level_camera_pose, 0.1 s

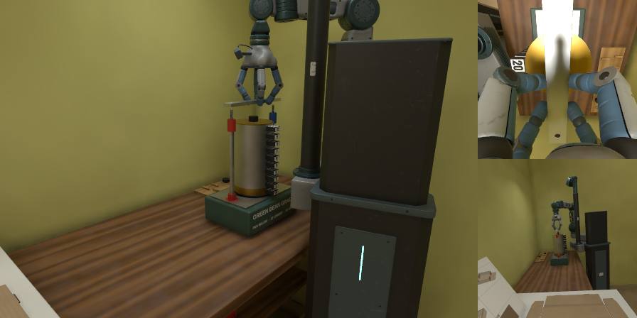R 62 94 1051, 0 100 0, -6 0 100, 41, tips 0 -30 156, 30 0 157, 0 30 156, -30 0 157. Base. Camera 478, 0 26 97, 100 0 0
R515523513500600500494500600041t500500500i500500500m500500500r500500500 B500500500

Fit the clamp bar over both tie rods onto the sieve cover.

R515524513500600500495500600027t500516493i471501486m500472486r527501487
